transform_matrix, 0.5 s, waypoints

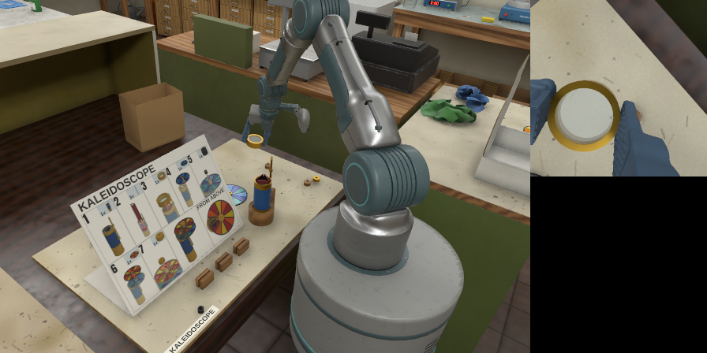R 633 -313 123, 25 -16 -96, -76 -65 -9, 56. Camera -224 640 849, 54 -62 -57, -73 -68 5
matrix: 0.606 -0.755 0.251 0.633 -0.744 -0.649 -0.157 -0.313 0.282 -0.091 -0.955 0.123; gripper: 0.056

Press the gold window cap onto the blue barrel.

matrix: 0.605 -0.750 0.268 0.508 -0.751 -0.649 -0.121 -0.197 0.265 -0.128 -0.956 0.241; gripper: 0.045
